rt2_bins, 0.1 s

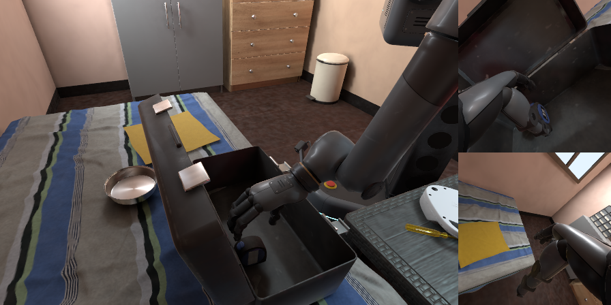R 606 3 483, 0 0 -100, 100 0 0, 96, tips 17 -13 122, 29 106 124, 6 107 125, -18 107 121. L 313 603 98, 19 14 -97, -74 -63 -24, 82, tips 17 2 124, 28 -96 125, 6 -96 124, -17 -97 121. Camera 217 972 543, 32 -76 -57, -92 -39 0

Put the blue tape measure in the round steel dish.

0 128 128 128 128 128 128 0 128 128 128 128 128 128 128 128 128 128 128 128 127 133 129 131 127 128 34 128 128 128 128 128 128 128 128 128 128 128 128
